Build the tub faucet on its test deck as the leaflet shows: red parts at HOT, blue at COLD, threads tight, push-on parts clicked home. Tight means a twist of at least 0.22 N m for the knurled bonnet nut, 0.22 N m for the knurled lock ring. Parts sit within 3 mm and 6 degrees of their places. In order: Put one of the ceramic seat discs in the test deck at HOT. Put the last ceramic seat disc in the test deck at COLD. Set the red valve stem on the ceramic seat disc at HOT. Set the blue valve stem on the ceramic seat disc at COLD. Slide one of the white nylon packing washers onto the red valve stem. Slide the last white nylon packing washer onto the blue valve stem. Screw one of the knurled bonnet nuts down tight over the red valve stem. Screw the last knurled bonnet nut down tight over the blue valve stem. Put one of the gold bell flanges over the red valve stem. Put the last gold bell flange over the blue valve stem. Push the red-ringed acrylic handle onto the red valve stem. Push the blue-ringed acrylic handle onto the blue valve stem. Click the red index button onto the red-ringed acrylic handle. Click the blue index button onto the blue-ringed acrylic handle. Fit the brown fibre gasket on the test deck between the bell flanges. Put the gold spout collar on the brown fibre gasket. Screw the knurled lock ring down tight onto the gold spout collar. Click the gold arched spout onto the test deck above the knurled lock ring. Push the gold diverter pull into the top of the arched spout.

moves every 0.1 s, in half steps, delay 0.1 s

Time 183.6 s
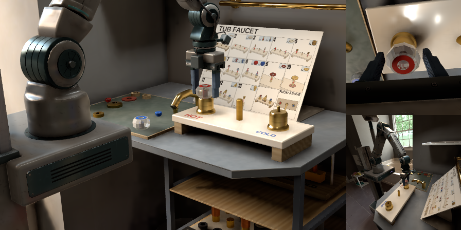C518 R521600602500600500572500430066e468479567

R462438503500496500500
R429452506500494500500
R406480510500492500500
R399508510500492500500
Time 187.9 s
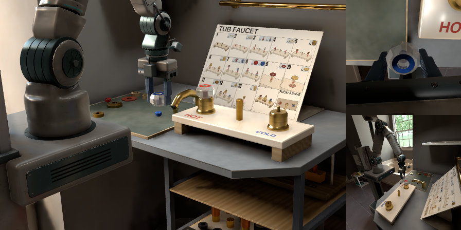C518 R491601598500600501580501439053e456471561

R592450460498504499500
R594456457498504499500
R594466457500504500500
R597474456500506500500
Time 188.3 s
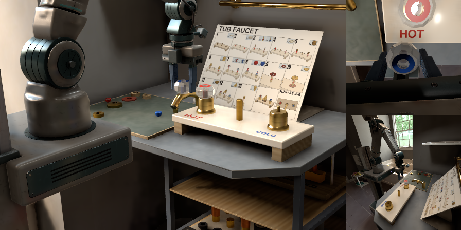C518 R510592590500600500578500437053e460470554

R600482456500506500500
R601488455500506500500
R601494455
R601496455498504499500e552526505
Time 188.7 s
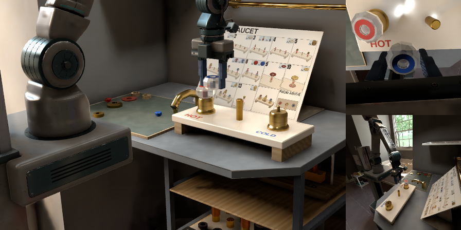C518 R530589580499600500576501434053e470473553

R603496456498506499500e552530505
R600498456500506500500
R598498455500506500500
R590500459
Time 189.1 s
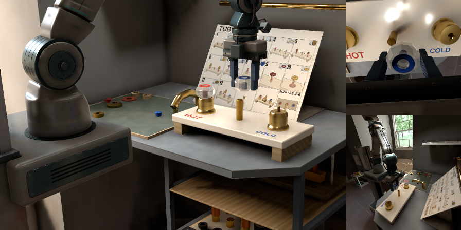C518 R551588571499600500573501432053e481480553

R566508470
R542516482501502498500
R519512492
hold
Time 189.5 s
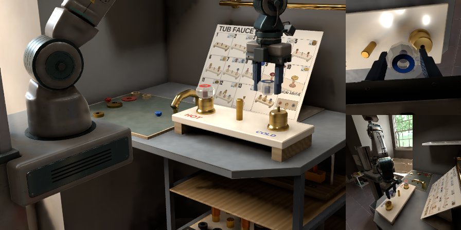C518 R561591566499600500572501430053e488485552

hold
hold
hold
R513506480
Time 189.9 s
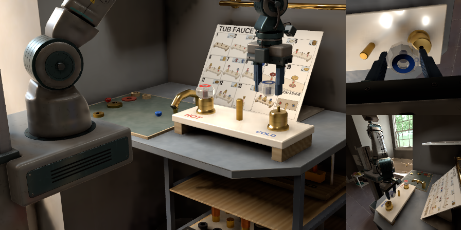C518 R561591567499600500572500430053e488485552

R523512460
R527522455
R520526465
R510526480498500499500
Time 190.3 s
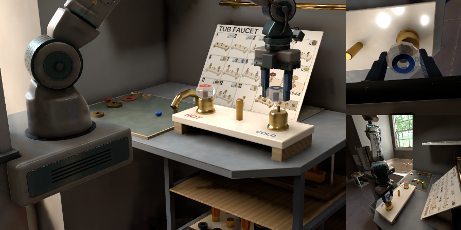C518 R566595559499600500572501430053e493488549

R505522491
hold
R499504502
hold
